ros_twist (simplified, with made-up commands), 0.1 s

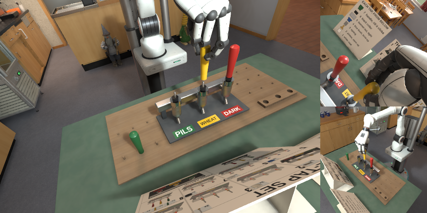R 646 -3 294, 0 0 -100, 94 35 0, 18, tips 21 45 176, 35 84 178, 9 84 178, -14 61 79, -31 60 72. Base. Camera 1019 -262 518, -69 16 -70, 36 92 -14

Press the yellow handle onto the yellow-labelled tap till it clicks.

twist: {linear: {x: 0.004, y: -0.003, z: -0.010}, angular: {x: 0.00, y: 0.00, z: 0.00}}
gripper: {position: 0.003}
thumb: {thumb_x: 0.000, thumb_y: 0.000, thumb_z: 0.000}
index: {index_x: 0.000, index_y: 0.000, index_z: 0.000}
middle: {middle_x: 0.000, middle_y: 0.000, middle_z: 0.000}
ring: {ring_x: 0.000, ring_y: 0.000, ring_z: 0.000}
little: {little_x: 0.000, little_y: 0.000, little_z: 0.000}
cmd_vel: {linear: {x: 0.000, y: 0.000}, angular: {z: 0.00}}
